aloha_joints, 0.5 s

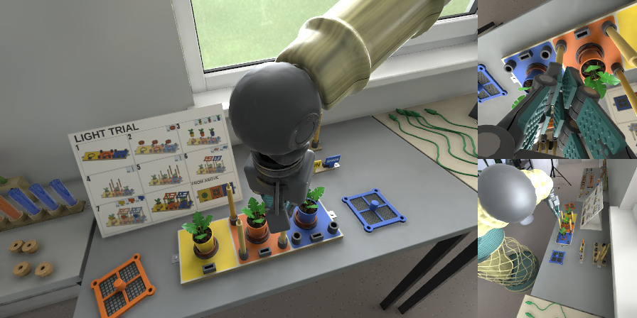R joints 114 20 63 111 -81 -79 150, 652 10 180, 10 -23 -97, 91 41 -1, 4. Torso joints 599. Base. Camera 491 210 517, 61 -44 -66, -64 -77 -8
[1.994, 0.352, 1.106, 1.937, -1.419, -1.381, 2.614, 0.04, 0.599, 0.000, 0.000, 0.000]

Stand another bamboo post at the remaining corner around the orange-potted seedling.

[1.951, 0.346, 1.085, 1.933, -1.465, -1.355, 2.630, 0.00, 0.599, 0.000, 0.000, 0.000]
